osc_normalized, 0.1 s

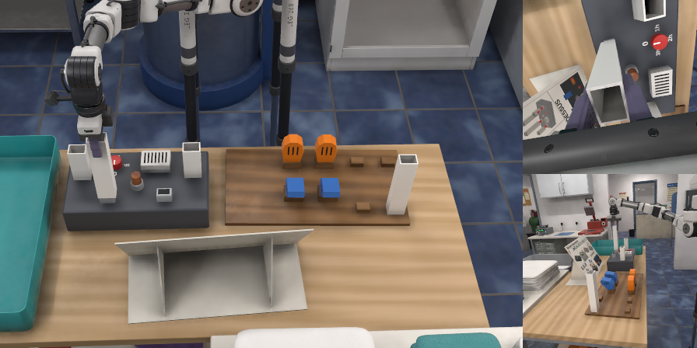R 762 -349 282, 0 0 -100, -100 1 0, 31. Base. Camera 1937 -79 1541, -65 6 -76, 6 100 3

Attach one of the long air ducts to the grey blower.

[-0.002, 0.004, -0.012, 0.000, 0.000, 0.000, 1.00, 0.000, 0.000, 0.000]
